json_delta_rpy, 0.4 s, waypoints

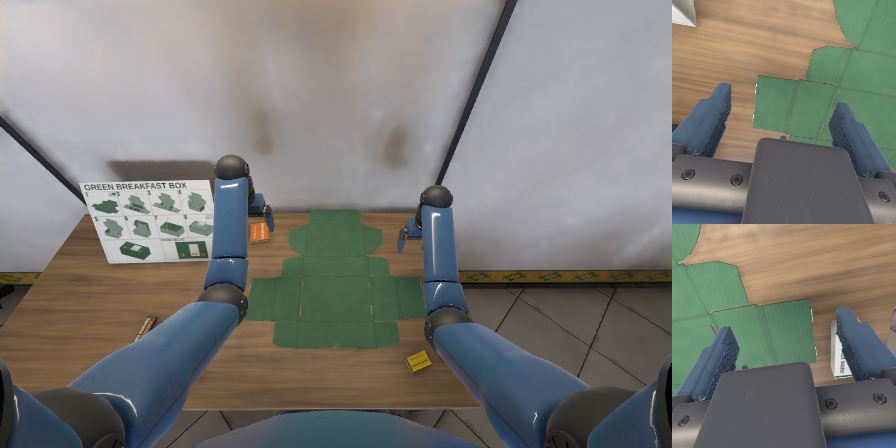R 584 -258 146, 0 0 -100, 0 -100 0, 94. L 614 249 218, 0 0 -100, 0 -100 0, 94. Base. Camera 105 -1 880, 62 0 -79, 0 -100 0

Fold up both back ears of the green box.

{"right": {"position": {"x": -4.0, "y": 12.4, "z": -17.0}, "grip": 0.57}, "left": {"position": {"x": -8.0, "y": -5.6, "z": -23.2}, "grip": 0.57}, "base": {"forward": -0.1, "left": 0.0, "turn_left": 0.0}}
